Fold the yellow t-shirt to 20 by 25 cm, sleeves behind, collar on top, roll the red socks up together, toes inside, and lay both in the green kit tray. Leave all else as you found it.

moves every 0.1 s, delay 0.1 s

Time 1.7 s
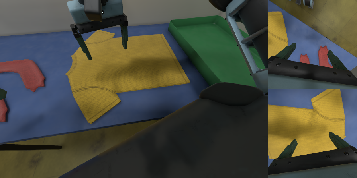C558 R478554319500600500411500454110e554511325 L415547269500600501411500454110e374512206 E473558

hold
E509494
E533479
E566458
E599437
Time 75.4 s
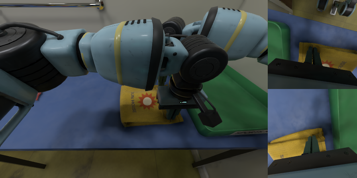C545 R531578333506600500600494503002e590521288 L531577293505600500400505499004e451523292 E500545

R500500500500500500512 L501500499500500500510
R503500500501500499500 L503500500500500499500
R505500500501500498517 L505500500500500497514
R506499500500500498500 L506500500500499497500
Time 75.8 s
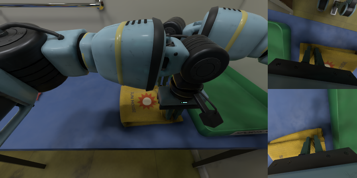C545 R531578333506600501600494503021e590520288 L532577293506600500400506499021e451523292 E500545

R506500500500500497508 L506500500500499497509
R507500500500501496500 L506499500500500496500
R506500500500500496500 L505499500500501496500
L503500500
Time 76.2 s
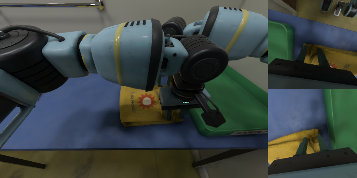C545 R534577333511599500599489502035e591520288 L534577293511599500401511499035e451524292 E500545

R501500500
L501500500
hold
hold
hold
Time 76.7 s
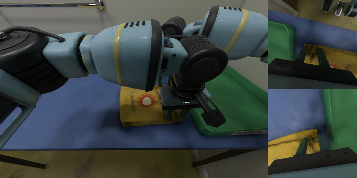C545 R535577333512599501599488503035e591519288 L535577293512599500401512499035e451524293 E500545

R500497500 L500498500e500495499
R500495500 L500495500
R500493500 L500493500
R500492500 L500492500
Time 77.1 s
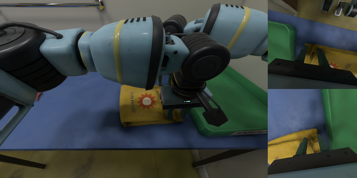C545 R535576333512599501599488503035e590519288 L535575293512599500401512499035e451523292 E500545

R500491500 L500491500
R500491500 L500491500
R499492499499500501500 L499493501501499501500
R498494498498500502500 L498494502502499503497
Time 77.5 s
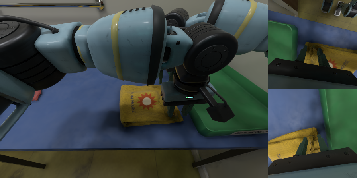C545 R535572333512599500599488503035e590517287 L535572293512599500401512499035e451521292 E500545

R495495497496501503500 L495495502503500504500
R493495495495501504497 L493495503504500504500
R490496493496500504500 L490496505504500504500
R489497492496500504500 L488496505504500504500
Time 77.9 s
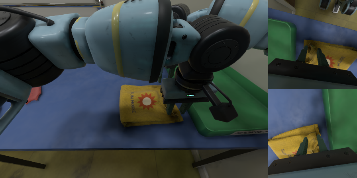C545 R532570331507600495600493502032e590517288 L533569294507600505400507499032e452518291 E500545

R488498491496500504500 L488497505504500504500
R489498492496500504500 L489498505504499503497
R490499493497500503500 L490499504503500503500
R492500494498501502500 L491499503502500503500
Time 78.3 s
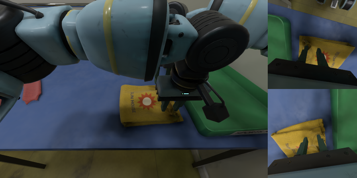C545 R527569328502599489600499503032e589518288 L528568296502599511400502499029e450516290 E500545

R495500496
L499500501
hold
hold
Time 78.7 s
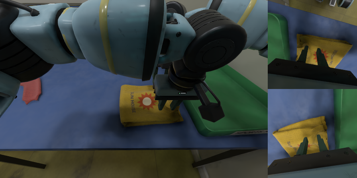C545 R526569326500599488600500502032e588518288 L526568297500599512400500499029e449515290 E500545

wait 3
R500500500500499500500 L499500500
R499499502500498500500 L495498499500498498500
R498498504500496501500 L491495499499496497500
R496497505501495501500 L489494499499496497500e484495500
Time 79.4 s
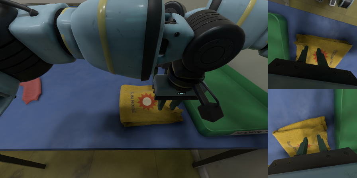C545 R526569327500599488600500503032e588518289 L525568297501599512400501498029e448515291 E500545

R497496505501495500500 L488494499498495497500
R497496505501495500500 L486493498498494496500
R496496506502494501500 L485492499498494496500
R496496506502493501500 L484493499498494496500
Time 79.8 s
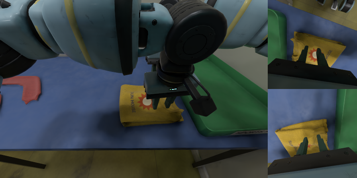C545 R524567329500599489599501511032e586518289 L520565296505599510401506490029e440513291 E500545

R497495507501493500500 L483493499498494495500
R496495507501493500500 L481492499498493495500
R495496507502492501500 L480492499498492495500
R495497506502492501500e493496501 L480493499498492495500
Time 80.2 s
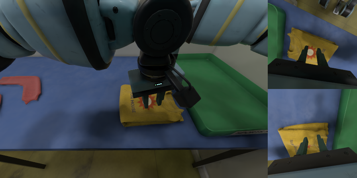C545 R523565332501600491598501521032e583517290 L512561296511599508403513480029e429513290 E500545

R495498506502492501500 L479493500498492495503
R495498506502491501500 L478493500497490494500e469499493
R495499505501490501500 L477493500496487494503e467501492
R495499505501489500500 L476493500495485494500e467503491
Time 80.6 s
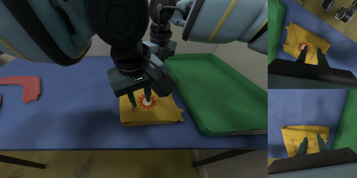C545 R521564334500600494594502534032e580517290 L503558296518598507408520467032e417513288 E500545

R495500505501488500503 L475493500495484494503
R495500505501488500500 L475493501495483493500
R495500505500487501504 L475493502495483493503
R495500505500487501500 L474493502495483493500
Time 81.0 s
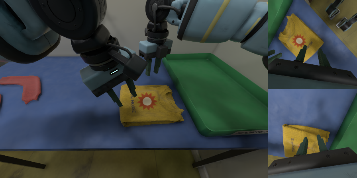C545 R518564337501600495587502549032e577517291 L493555296527596506420525445038e403515284 E500545

R495501505501487500505 L474493502495483493503
R494500504501486500500 L473493502495483493500
R494500504501486500500 L472494502495483493504
R495500505500487501500 L472494503495483493500e471504477
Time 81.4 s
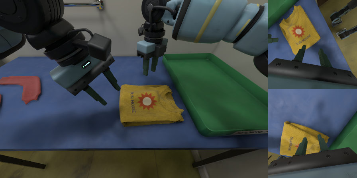C545 R516564339501600496575502566037e574518292 L481552297536593507440528425044e389518277 E500545

R494501504500487501504 L472493504495483493500
R494501504501487500500 L472493504495483493500
R494501503501487500500 L472495504495483493506
R495500503501487500500 L472495505495483494500
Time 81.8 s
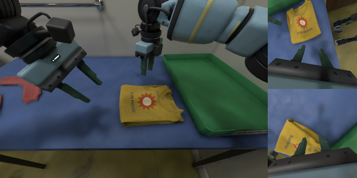C545 R514564341501600497561502580041e571519293 L469550298543590510464527411048e376521266 E500545

R495501503501487500503 L473495505495484494500
R494501503500488501500 L473495505495484494500
R494501503500488501500 L473495505495484494505
R495501502500488500500 L473495505496485494500
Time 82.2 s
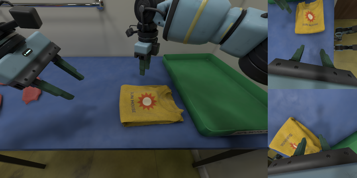C545 R511564342501600498544502590044e568520293 L457547300549586515490522403054e367525256 E500545

R495501502501488500500 L473496505496485494503
R495501502501489500500 L474497506496486494500
R495501501501489500504 L475497506496486494500
R495502501500490501500 L476497506496487494500
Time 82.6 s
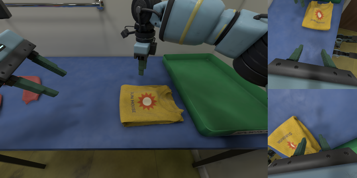C545 R509565343501600499528501596044e566520293 L446546302553582521514516402062e361529246 E500545

R495502501500490501505 L476498505496487495504
R496502501500491500500 L478498505496488496500
R496501500501491500500 L479498505497489496500
R496501500501492500500 L480498505497489496500
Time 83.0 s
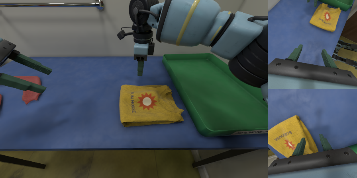C545 R507566343501600499513501599049e564521293 L436545305555579526533508406066e357532239 E500545

R497501500500493500500 L481499505497490496503
R497502500500493500500 L483500504498491496500
R497502500500494500500 L485500504498492497500
L491499502
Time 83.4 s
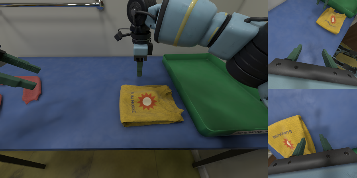C545 R505566343500600500502500600049e563522294 L427544307555577532547502412069e356534233 E500545

R500500500500499500500 L497500501
L500500500500500500500
hold
E502499
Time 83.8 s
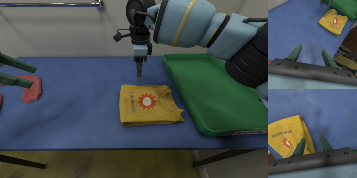C545 R505566343501600500499500600049e563522294 L425544307555577533551500414069e355534232 E500545

E518492
E548478
E582461
E609448
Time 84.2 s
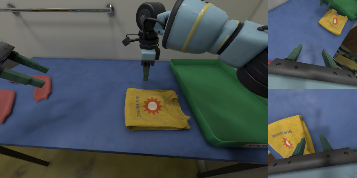C542 R517567341500600500510500600049e569523286 L434545314558577527541500409069e356535247 E506542

E620443
E614446
E590457
E555474
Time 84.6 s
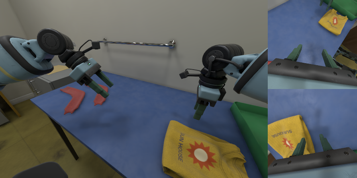C529 R567572318500600500555500583049e587527245 L481550333564577496493500400069e381540310 E534529

hold
hold
hold
hold
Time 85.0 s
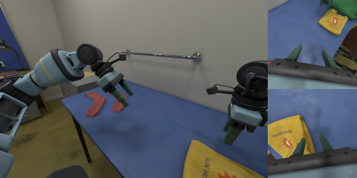C525 R579573308500600499566500575049e588529232 L495551335563577487480500402069e393542325 E542525

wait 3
B500501500
B500503500
B500506500
B500508500
B500510500
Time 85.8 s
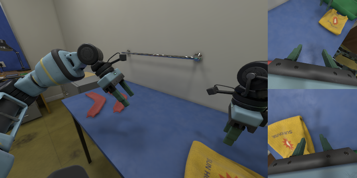C525 R579574308500600500566500575049e588529233 L495551335563577487480501402069e393542325 E542525

B500512500
B500514500
B500515500
B500517500
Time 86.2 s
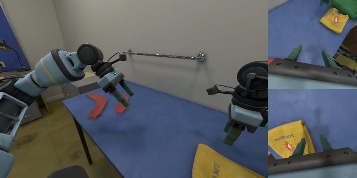C525 R579574308500600500566500575049e588529232 L495551335563577487480501402069e393542325 E542525

B500519500
B501521500
B501523500
B500525500
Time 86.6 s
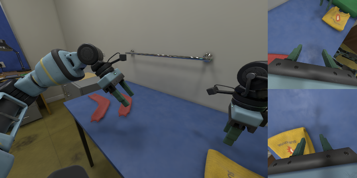C525 R579573308500600500566500575049e589529233 L495551335563577487480501402069e393542325 E542525

B500527500
B500529500
B500530500
B500531500
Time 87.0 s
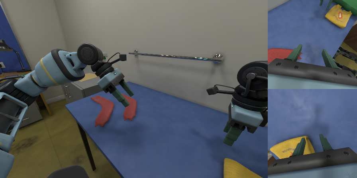C525 R579573308500600500566500575049e588529233 L495551335563577487480501402069e393542325 E542525

B501532500
B501534500
B500535500
B500536500
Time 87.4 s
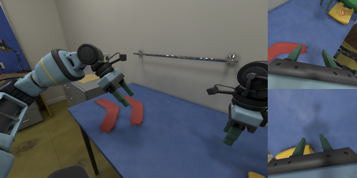C525 R579574308500600500566500575049e588529233 L495551335563577487480501402069e393542325 E542525

B500537500
B500538500
B501538500
L500500500 B501539500
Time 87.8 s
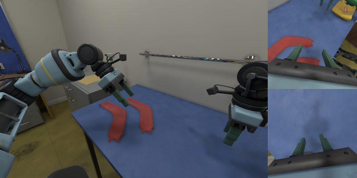C525 R579574308500600499566500575049e588529232 L495551335563577487480500402069e393542325 E542525

B500540500
B500541500
B500541500
B501541500
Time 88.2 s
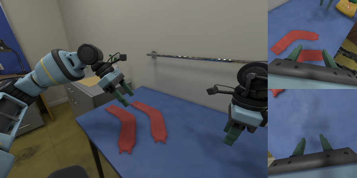C525 R579573308500600499566500575049e588529232 L495551335563577487480501402069e393542325 E542525

B501541500
B500541500
B500541500
B500541500
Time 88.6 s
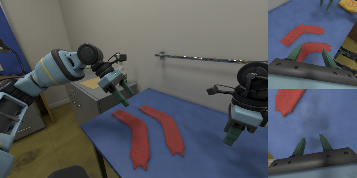C525 R579574308500600499566500575049e588529232 L495551335563577487480500402069e393542325 E542525

B501541500
B501540500
B500539500
R500500500 B500539500
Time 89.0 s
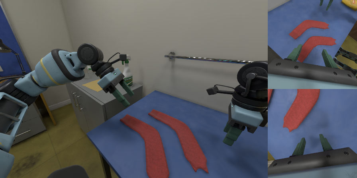C525 R579574308500600499566500575049e588529232 L495551335563577487480500402069e393542325 E542525

B500539500
B501538500
B501536500
B500535500
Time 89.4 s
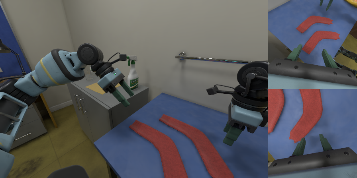C525 R579573308500600499566500575049e589529232 L495551335563577487480500402069e393542325 E542525

B500534500
B500533500
B500532500
B500531500
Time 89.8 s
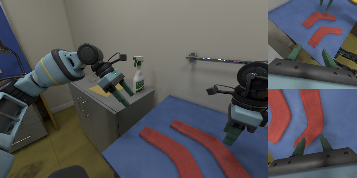C525 R579573308500600499566500575049e589529232 L495551335563577487480500402069e393542325 E542525

B501529500
B501527500
B500525500
B500524500
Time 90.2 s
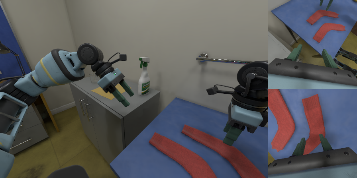C525 R579574308500600499566500575049e588529232 L495551335563577487480500402069e393542325 E542525

B500522500
B500520500
B500519500
B500517500
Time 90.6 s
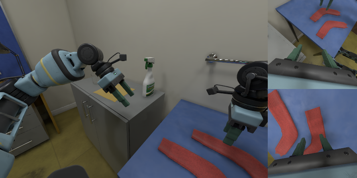C525 R579574308500600499566500575049e588529232 L495551335563577487480500402069e393542325 E542525

B500515500
B500512500
B500510500
B500508500
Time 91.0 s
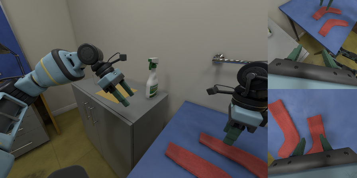C525 R579574308500600499566500575049e589529232 L495551335563577487480500402069e393542325 E542525

B501506500
B501504500
hold
hold
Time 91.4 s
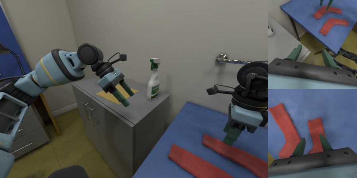C525 R579574308500600499566500575049e588529232 L495551335563577487480500402069e393542325 E542525

hold
hold
hold
E496501
E477508
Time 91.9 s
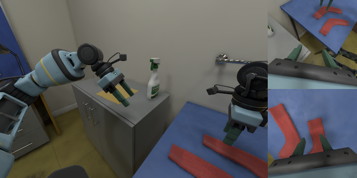C525 R579574308500600499566500575049e588529232 L495551335563577487480500402069e393542325 E542525

E447519
E413531
E386541
E373546
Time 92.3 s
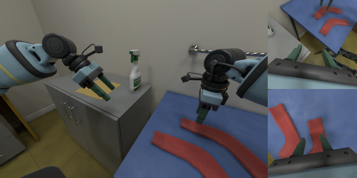C530 R558572325500600500546500589049e585527254 L470549331564577503503500400069e373540298 E528530

E377544
E398537
E432525
hold
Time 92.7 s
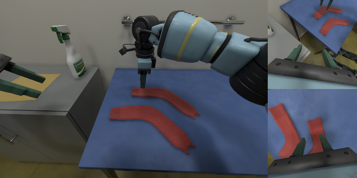C540 R504568342501600500498500600049e562523293 L425545306555577533551500414069e355536230 E500540

hold
hold
hold
hold
hold
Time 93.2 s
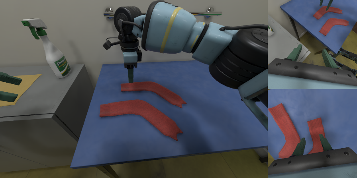C542 R495567343501600500490500600049e557523298 L419545300552577537558500418069e356535219 E495542

R505500498500502500500 L506501501499501501500
R510500495500504500500 L512502503499502503497
R514500495500505500500 L516502504498503504500
R515500494500506500500 L518503505498503505500
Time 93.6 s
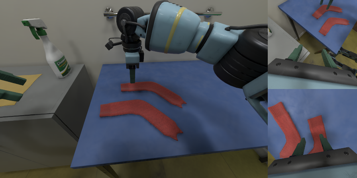C542 R498567341501600500494500600049e560523298 L422545301551579535556501417066e356535222 E495542

R517501493500507500500 L520504506498503505500
R519501492500508500500 L522504506498504505496
R520501492500509500500 L523504507497504506500
R520501492499509500497 L524505508497504507497
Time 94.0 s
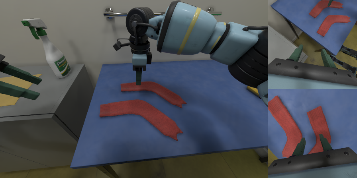C542 R506568338500600500505500600049e569522298 L431547303547583530551502414062e359532231 E495542

R521502491499509500500 L525506508497505507500
R522502491500510500500 L525507509496505507497e517489531
R522502491500510500500 L526507510496505507500e520488532
R522502491500511500500 L527507510496505507496e522487531
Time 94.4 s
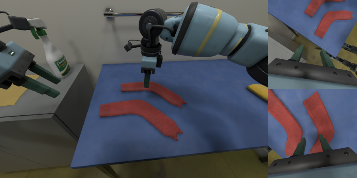C542 R515568334500600500519500598046e580523297 L442550307539589522545502411056e365528245 E495542

R521502491500511500500 L528508510497505508500
R521503491499511500497 L527508511497505508497
R520503492499512500500 L527508511496506508500
R519503493500512500500 L527509512496506508500
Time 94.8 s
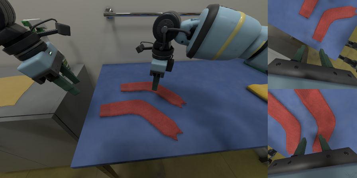C542 R524570331500600500535500594043e590523294 L454553312530594514538502407049e376523259 E495542

R518503494500512500500 L527510514497505508500
R517504494500512500500 L526510516498505507497
R515504494500512500500 L525511520499505506500
R514504495500512500497 L525511523499505505500
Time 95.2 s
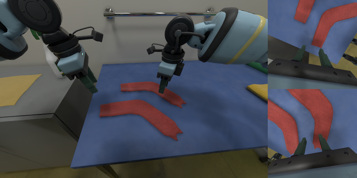C542 R531571328500600500552500586043e598524291 L465557318520598508530501405046e390521271 E495542

R512504496500511500500 L523512525499505505500
R511504497500509500500 L522512526499505506497e539498519
R510504498500506500500 L520512526499505506500e538499516
R509504498500503500500e508499495 L518512525499505506500e538503515
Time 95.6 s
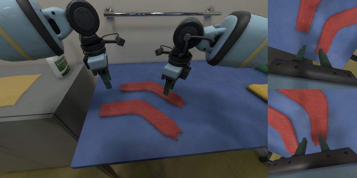C542 R537573326500600500564500577040e603525289 L475562329512599504522501403043e406521280 E495542

R509505498500502500500 L515513524499505505500e536505513
R508505498500502500500 L514513522499505505497e535504510
R507506498499502500500 L512512518499504505500
R506506498 L510512515499504505500
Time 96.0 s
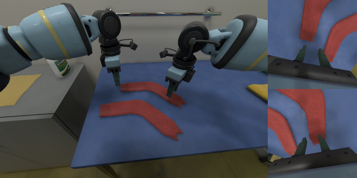C542 R540575325500600500567500575040e607525287 L482568339504600501515500401040e421522286 E495542

R505506498500501500500 L508511512500503503500
R505505499500502500500 L508511509500502502500
R504505500500502500500 L506511508
R503505500 L505511507500501500500
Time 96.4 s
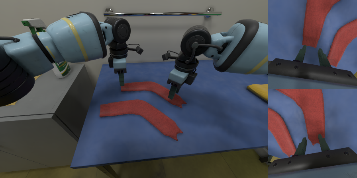C542 R543577325500600500568500573040e609527286 L485573344500600500511500401040e432525288 E495542

R502505499500501500500 L504510506
R501504500 L504509504501501500500
R501504500500501500500 L503508503
R501503500500501500500 L502507503
